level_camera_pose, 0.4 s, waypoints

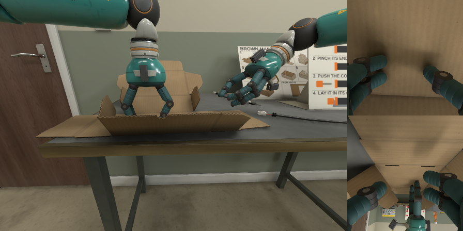R 161 70 361, -74 66 -6, 14 7 -99, 44, tips 0 -31 145, 12 30 147, -12 30 146. L -64 122 303, 0 100 0, 100 0 10, 44, tips 0 31 145, 12 -29 146, -12 -30 147. Base. Head -4 20. Camera 941, 0 34 94, 100 0 0
R540517340426566494514507401044t500500500i500500500m500500500 L484530326500600500600500510044t500500500i500500500m500500500 B500500500 E500500

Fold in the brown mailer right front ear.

R550519318421562493531530410044i500500501 L484534326500600500600500510049t500505501i500496501m500504501
